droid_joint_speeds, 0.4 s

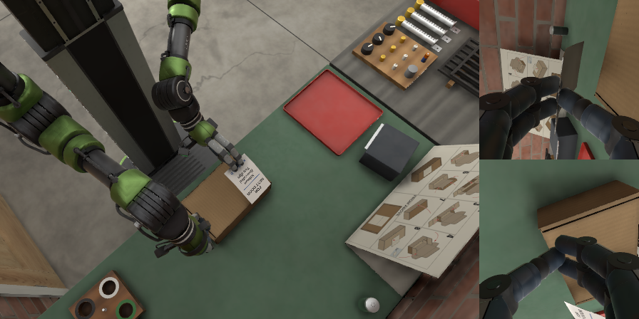R joints -10 0 99 -2 -65 -154, 506 -115 145, -9 24 -97, -97 18 14, 0, tips 0 -3 144, 12 5 146, -12 5 146. L joints -48 -21 105 -30 -64 61, 434 59 162, 96 6 -27, -27 -2 -96, 0, tips 0 6 144, 12 -6 146, -12 -6 146. Torso joints 836. Base. Camera 702 -137 989, -30 24 -92, 69 72 -4

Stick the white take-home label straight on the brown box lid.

[-0.20, 0.12, -0.20, 0.10, -0.06, 0.25, 1.00, 0.000, 0.000, 0.000, 0.000, 0.000, 0.000, 0.000, 0.000, 0.000, -0.28, 0.18, -0.33, -0.05, -0.03, 0.31, 1.00, 0.000, 0.000, 0.000, 0.000, 0.000, 0.000, 0.000, 0.000, 0.000, 0.000, 0.000, 0.000, 0.000]
